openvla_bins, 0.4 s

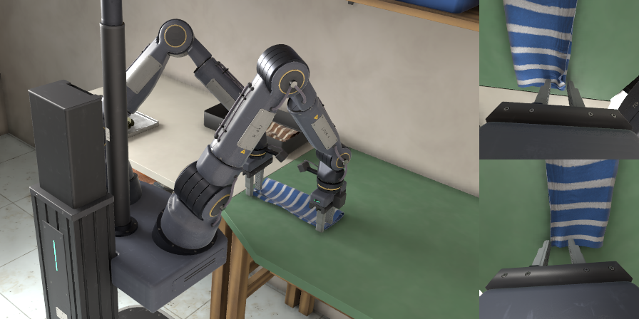R 231 173 1576, -2 84 54, 62 -41 67, 36. L 42 85 1707, -2 84 54, -63 41 -66, 32. Base. Camera 919, 7 -87 -49

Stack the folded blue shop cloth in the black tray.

128 132 130 126 128 127 83 128 132 131 128 129 129 74 128 128 128
